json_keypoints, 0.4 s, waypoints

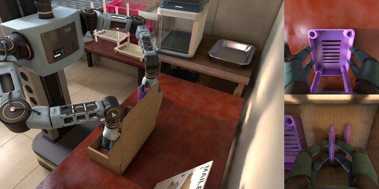R 499 -155 628, 0 0 -100, 0 -100 0, 11, tips 19 -13 130, 19 14 131, -19 14 131, -19 -13 131. L 469 223 636, -1 0 -100, 100 2 -1, 83, tips 19 49 131, 19 -50 132, -19 -50 131, -19 49 132. Base. Camera 868 -600 1352, -38 70 -61, 87 49 2
{"right": {"points": [498.6, -155.1, 747.5, 498.8, -139.6, 627.5, 498.9, -171.0, 627.5], "thumb": [18.7, -13.1, 130.4], "index": [18.6, 14.5, 130.7], "middle": [-18.6, 14.1, 130.6], "ring": [-18.6, -13.4, 130.6]}, "left": {"points": [469.7, 223.0, 755.5, 520.2, 224.3, 635.2, 417.5, 222.2, 635.9], "thumb": [18.8, 48.7, 131.2], "index": [18.6, -50.2, 131.7], "middle": [-18.6, -49.6, 131.4], "ring": [-18.6, 49.4, 131.8]}, "base": [0.0, 0.0, 0.000]}

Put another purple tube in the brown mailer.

{"right": {"points": [498.2, -155.7, 764.4, 498.5, -131.8, 644.4, 498.6, -179.9, 644.5], "thumb": [18.7, -21.0, 131.2], "index": [18.6, 23.2, 130.5], "middle": [-18.6, 22.9, 130.4], "ring": [-18.6, -24.2, 131.1]}, "left": {"points": [472.1, 220.4, 751.4, 514.3, 209.2, 631.4, 429.7, 231.8, 631.4], "thumb": [18.7, 12.9, 126.4], "index": [18.6, 5.4, 118.6], "middle": [-18.6, 5.9, 117.3], "ring": [-18.6, -5.6, 118.6]}, "base": [-0.1, 0.0, 0.000]}
